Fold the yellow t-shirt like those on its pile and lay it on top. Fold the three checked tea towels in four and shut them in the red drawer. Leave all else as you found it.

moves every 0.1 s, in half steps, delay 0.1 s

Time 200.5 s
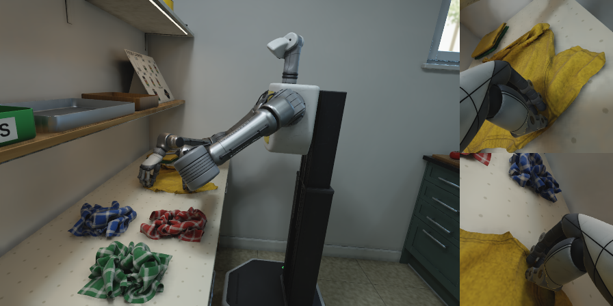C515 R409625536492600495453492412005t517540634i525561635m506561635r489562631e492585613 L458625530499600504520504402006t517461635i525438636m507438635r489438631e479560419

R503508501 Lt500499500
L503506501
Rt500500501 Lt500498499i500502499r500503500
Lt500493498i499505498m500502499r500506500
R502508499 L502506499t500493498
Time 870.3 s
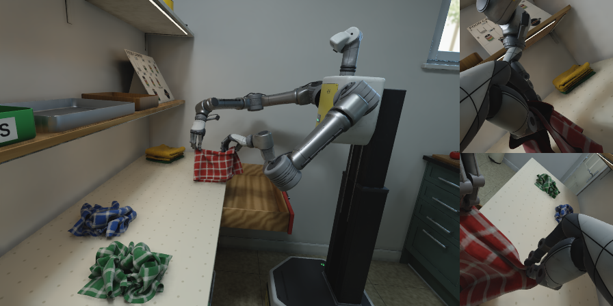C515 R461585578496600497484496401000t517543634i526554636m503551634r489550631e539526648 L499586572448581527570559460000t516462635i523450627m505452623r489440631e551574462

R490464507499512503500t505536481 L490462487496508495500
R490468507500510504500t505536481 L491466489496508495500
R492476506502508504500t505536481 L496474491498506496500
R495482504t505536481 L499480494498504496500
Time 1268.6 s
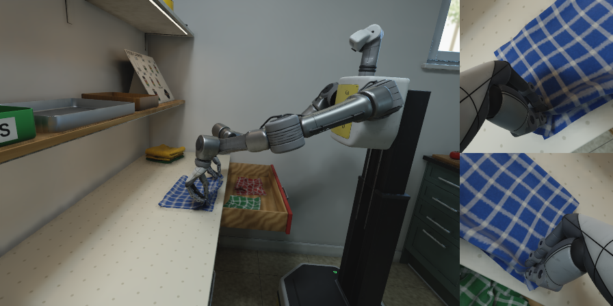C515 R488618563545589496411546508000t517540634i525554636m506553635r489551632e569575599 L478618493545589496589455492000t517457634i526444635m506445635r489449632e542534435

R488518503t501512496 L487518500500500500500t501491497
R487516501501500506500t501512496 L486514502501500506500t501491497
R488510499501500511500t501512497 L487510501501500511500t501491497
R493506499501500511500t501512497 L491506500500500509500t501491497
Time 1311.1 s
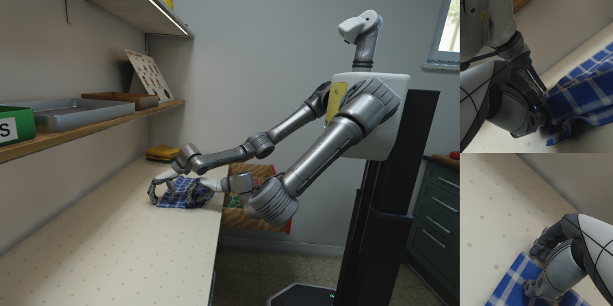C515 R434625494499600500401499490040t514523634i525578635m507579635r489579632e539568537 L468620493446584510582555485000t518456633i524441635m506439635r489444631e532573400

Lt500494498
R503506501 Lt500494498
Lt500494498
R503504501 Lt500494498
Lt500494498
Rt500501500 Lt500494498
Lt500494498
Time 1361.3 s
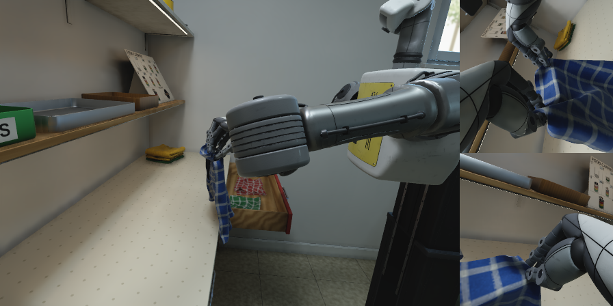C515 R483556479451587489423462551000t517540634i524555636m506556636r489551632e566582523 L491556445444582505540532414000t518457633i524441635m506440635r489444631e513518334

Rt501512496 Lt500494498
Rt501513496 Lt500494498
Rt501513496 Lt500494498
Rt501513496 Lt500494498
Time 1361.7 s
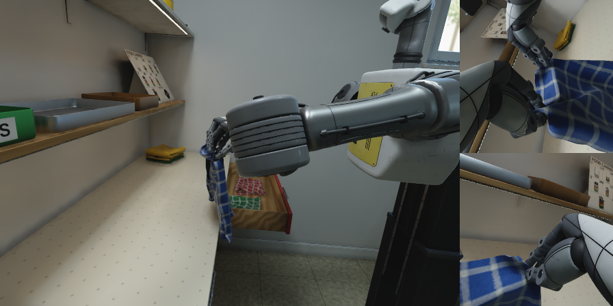C515 R483556479451587489423462551000t517540634i524555636m506556636r489551632e566582523 L491556445444582505540532414000t518457633i524441635m506440635r489444631e513518334

Rt501512496 Lt500494498
Rt501512496 Lt500494498
Rt501513496 Lt500494498
Rt501513496 Lt500494498
Rt501513496 Lt500494498
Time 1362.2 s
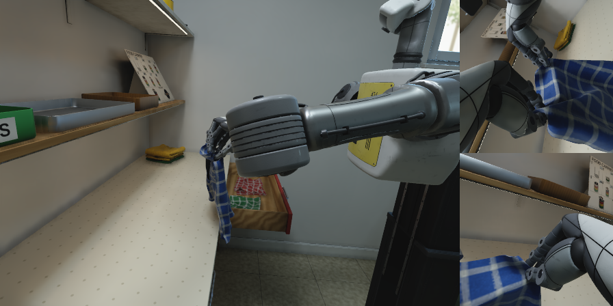C515 R483556479451587489423462551000t517540634i524555636m506556636r489551632e566582523 L491556445444582505540532414000t518457633i524441635m506440635r489444631e513518334

Rt501512496 Lt500494498
Rt501512496 Lt500494498
Rt501513496 Lt500494498
Rt501513496 Lt500494498
Rt501513496 Lt500494498
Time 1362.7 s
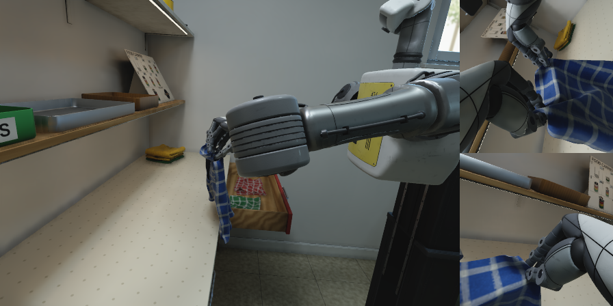C515 R483556479451587489423462551000t517540634i524555636m506556636r489551632e566582523 L491556445444582505540532414000t518457633i524441635m506440635r489444631e513518334

R501498502t501512496 L503498501t500494498
R493496508500496500500t501512496 L499496507500498500500t500494498
R482492515502492499500t501513496 L496492515502494499500t500494498
R473488523502486499500t501513496 L493488527504490500500t500494498
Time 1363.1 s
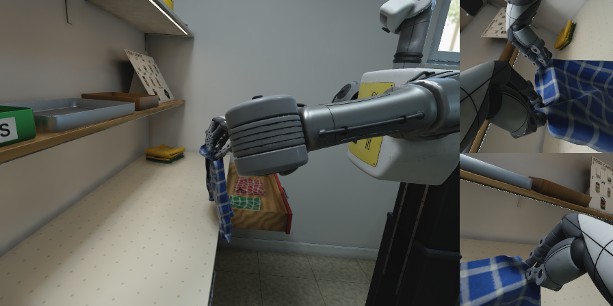C515 R482556480451587489421463549000t517540634i524555636m506556636r489551632e566582524 L490556446444582504541532415000t518457633i524441635m506440635r489444631e513518335

R465486529500482500500t501513496 L489486534503488501500t500494498
R460484533499480498500t501512496 L487486539503488501500t500494498
R458484534501478497500t501513496 L486486542504486500500t500494498
R457484531502478499500t501513496e494466545 L486484542504486500500t500494498e484500558
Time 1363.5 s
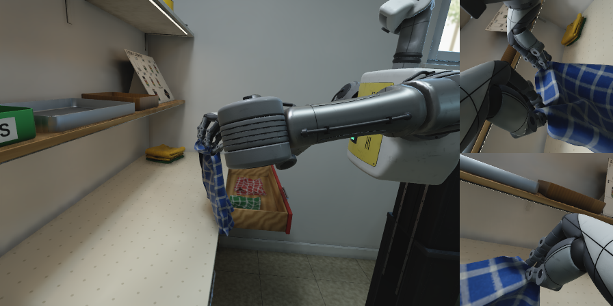C515 R474554486455588483415464538000t517540634i524555636m506556636r489551632e565577531 L487554454444583501549534420000t518456633i524441635m506440635r489444631e509519344

R458484528502478499500t501513496e493464543 L488484541504486500500t500494498e487498559
R460484527502478499500t501513496e493466538 L488486541504486500500t500494498e489502558
R461486525500478500500t501513496e491468533 L486488542505484502500t500494498e492504559
R460486523500478500500t501513496 L486488542505484502500t500494498
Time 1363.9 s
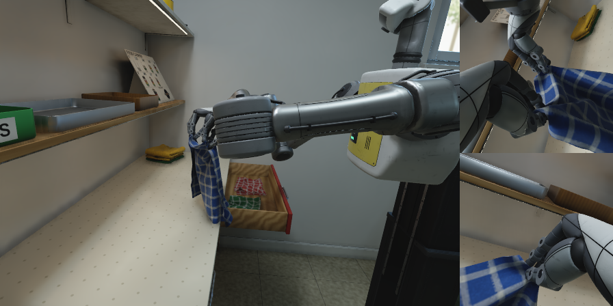C515 R464551492460589477409465523000t517540634i524555636m506556636r489551632e564570540 L484551463444583498557537427000t518456633i524441635m506440635r489444631e506519357

R460488518502478499500t501513496 L488488541507486501500t500494498
R461488516503478497500t501513496 L488490541507484501500t500494498
R464490512503476497500t501513496 L488492541507482501500t500494498
R464490512503474497500t501513496 L489492543507480501500t500494498e502504567
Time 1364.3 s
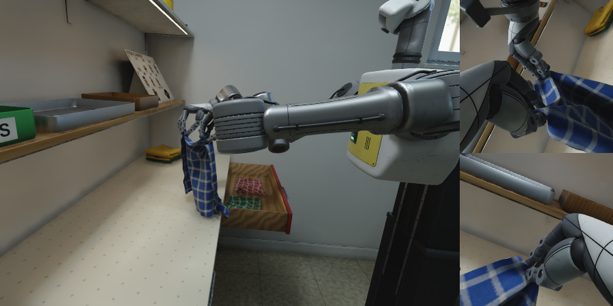C515 R455549496467590472406467507000t517540634i524555636m506556636r489551632e561562546 L480549472444583494566540436000t518456633i524441635m506440635r489444631e505520370

R464490512505476496500t501513496 L489492543508478503500t500494498e505502568
R465488509506476493500t501513496 L486490542508478503500t500494498
R466490507506474493500t501513496 L486490542510478502500t500494498
R465492505505474496500t501513496 L488494541510478502500t500494498
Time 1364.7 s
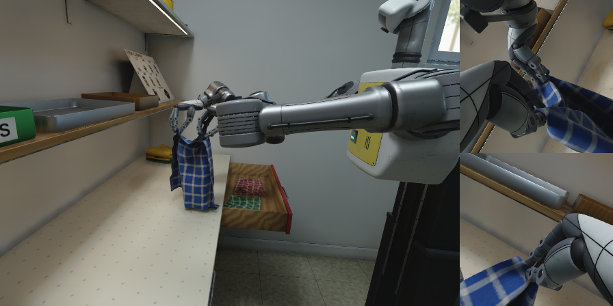C515 R447548498476592470405472488000t517540634i524555636m506556636r489551632e555552550 L477548482445583490575543450000t518456633i524441635m506440634r489444631e506521385

R468492506505476496500t501513496 L490494540508478503500t500494498
R473492503505478496500t501513496 L491494537508480503500t500494498
R478492501505480496500t501513496 L491494533507484501500t500494498
R483494497503486497500t501513496 L494496525505488502500t500494498
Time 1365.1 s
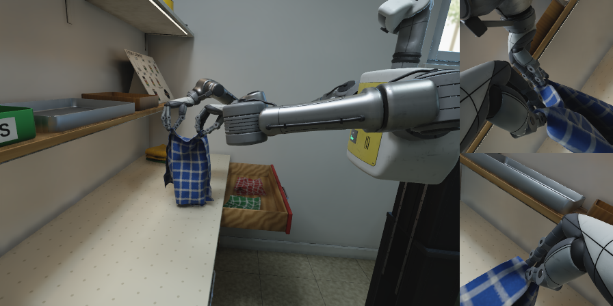C515 R441547500486594470408476470000t517540634i524555636m506556636r489551632e549542549 L474547491446583486581547466000t518456633i524441635m506440634r489444631e510523399

R489494496502490499500t501513496 L498496514503492503500t500494498e508494527
R497496497t501513496 L500496504503496501500t500494498
Rt501513496 Lt500494498
Rt501513496 Lt500494498
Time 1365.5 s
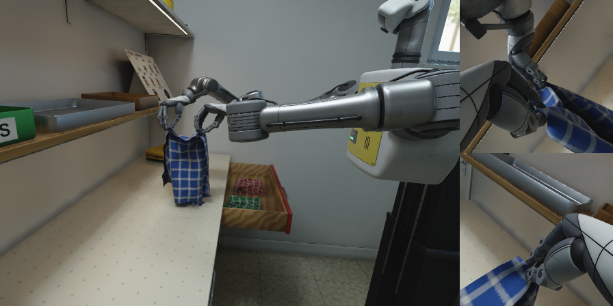C515 R438547500488595470410477464000t517540634i524555636m506556636r489551632e545538547 L473547494447583485583548471000t518456633i524441635m506440634r489444631e512522405

Rt501513496 Lt500494498
Rt501513496 Lt500494498
Rt501513496 Lt500494498
Rt501513496 Lt500494498
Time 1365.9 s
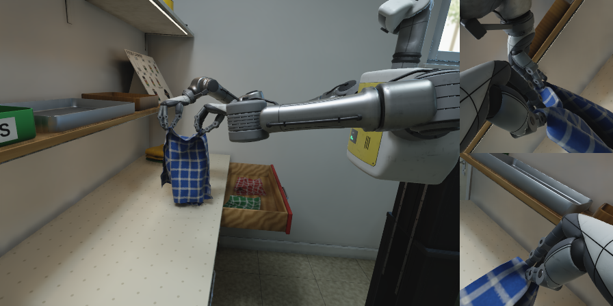C515 R438547500488595470410477464000t517540634i524555636m506556636r489551632e545539547 L473547494447583485583548471000t518456633i524441635m506440634r489444631e512522405

Rt501513496 L500498496t500494498
Rt501513496 Lt500494498
Rt501513496 Lt500494498
Rt501513496 Lt500494498
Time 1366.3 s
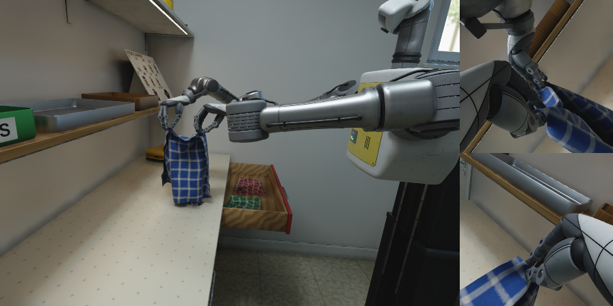C515 R438547500488595470410477464000t517540634i524555636m506556636r489551632e545539548 L472547493447583485583548471000t518456633i524441635m506440634r489444631e511522405

Rt501513496 Lt500494498
Rt501513496 Lt500494498
R502500495502500499500t501513496 L502500495t500494498
R499508489t501513496 L503508492501498502500t500494498
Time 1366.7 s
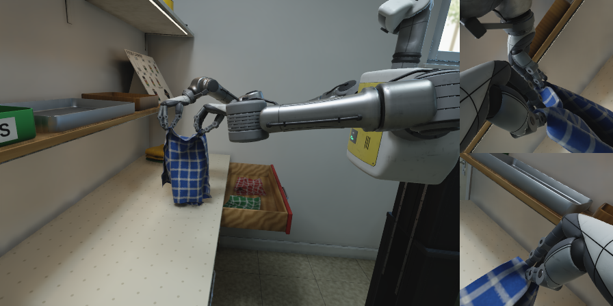C515 R438547500488595470410477464000t517540634i524555636m506556636r489551632e545539548 L472547493447583485583548471000t518456633i524441635m506440634r489444631e511522405

R499516483t501513496 L500516487t500494498
R499524478502498499500t501513496 L499524483502496499500t500494498
R498530472t501513496 L499530478502496499500t500494498
R498534468502500499500t501513496 L500534476502496499500t500494498
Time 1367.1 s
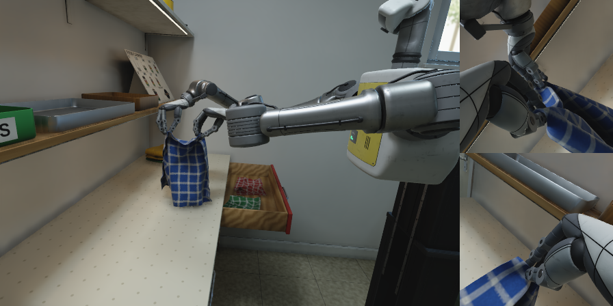C515 R438551497489595471410479463000t517540634i524555636m506556636r489551632e544540546 L472551491447583485583548473000t518456633i524441635m506440634r489444631e512525403

R498536468502500499500t501513496 L499536474503496501500t500494498
R498534468504500498500t501513496 L498534472503494501500t500494498e501520482
R498534468t501513496 L498534472t500494498e500518485
R498534468502498499500t501513496 L498534472502496499500t500494498e501520482
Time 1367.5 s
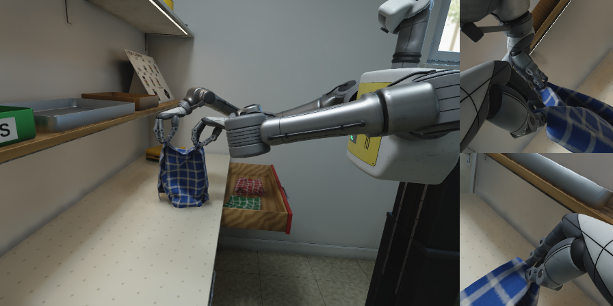C515 R437559490491596473409480462000t517540635i524555636m506556636r489551632e543544542 L471559486447584485584549477000t518456633i524441635m506440634r489444631e512530399

R498536466502498499500t501513496 L500536471502494499500t500494498
R498534466502500499500t501513496 L497532470502494499500t500494498
R499532465502500499500t501513496 L497532470t500494498
R499530465t501513496 L499532470502498499500t500494498
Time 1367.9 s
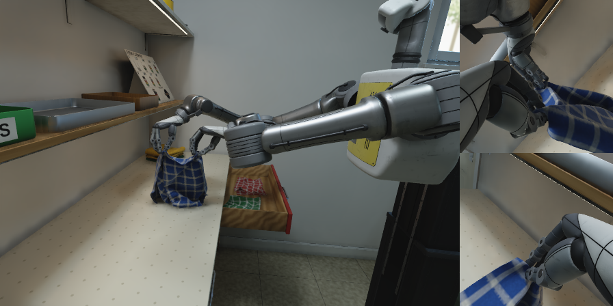C515 R436568483492596473410482461000t517540635i524555636m506556636r489551632e542548537 L470567480448584484585549480000t518456633i524441635m506440634r489444631e512535395

R499530463502500499500t501513496 L500532467503498501500t500494498
R499530463504500500500t501513496 L498532466503498501500t500494498e499516470
R499530463t501513496 L498532466t500494498e499514470
R499532463503500501500t501513496 L499530463502498499500t500494498e501514469
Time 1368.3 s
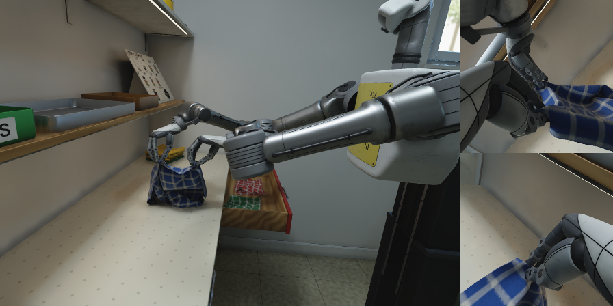C515 R435575476492597475410483461000t517540635i524555636m506556636r489551632e541551532 L470575473448584484585549482000t518456633i524441635m506440634r489444631e512540389

R500530462502500499500t501513496 L499528463t500494498
R500530461502500499500t501513496 L499530463503498501500t500494498
R500530461503500501500t501513496 L499530463504498500500t500494498
R499528463503500501500t501513496 L499532463t500494498
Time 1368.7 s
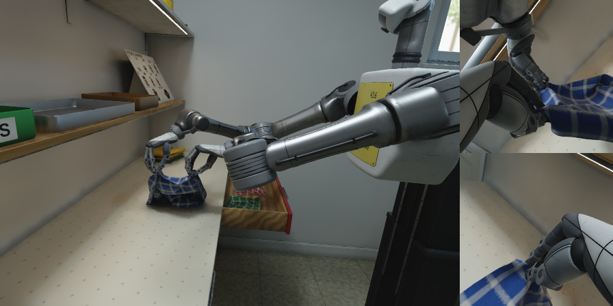C515 R434582468493597477410484461000t517540635i524555636m506556636r489551632e540554526 L469582466448584485585549484000t518456633i524441635m506440634r489444631e513543382

R500530462504500500500t501513496 L499530463502500499500t500494498
R500530462t501513496 L500530461502500499500t500494498
R500528461t501513496 L498528461503498501500t500494498e504510465
R500530462502500499500t501513496 L499532463503498501500t500494498e504508470
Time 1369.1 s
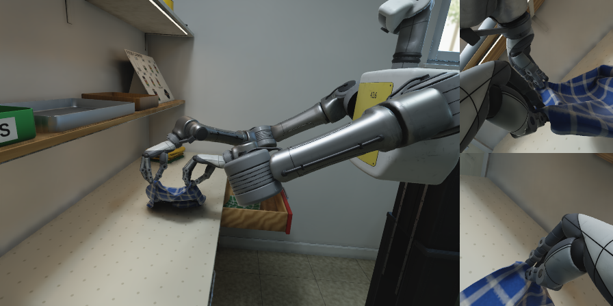C515 R434589460493597479410485460000t517540635i524555636m506556636r489551632e539557520 L469589458449585487586549485000t518456633i524441635m506440634r489444631e514547374

R500532462504500500500t501513496 L499532465t500494498
R499532465t501513496 L499530465504498498500t500494498
R501530464504502500500t501513496 L501532464t500494498
R501530464504502500500t501513496 L500532467504500500500t500494498
